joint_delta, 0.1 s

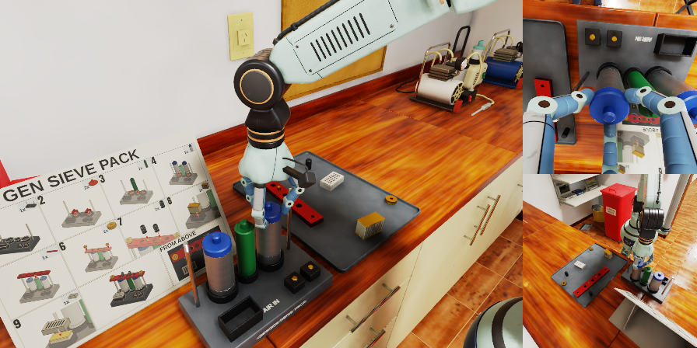R joints -27 21 97 -4 58 -32, 444 218 172, 0 -1 -100, 50 87 -1, 43, tips 0 -31 146, 26 14 146, -25 15 146. Torso joints 307. Base. Camera 98 545 570, 62 -56 -55, -68 -73 -2

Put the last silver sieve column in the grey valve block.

R500504504500492500485t500521492i474483486m524486487 B500500500
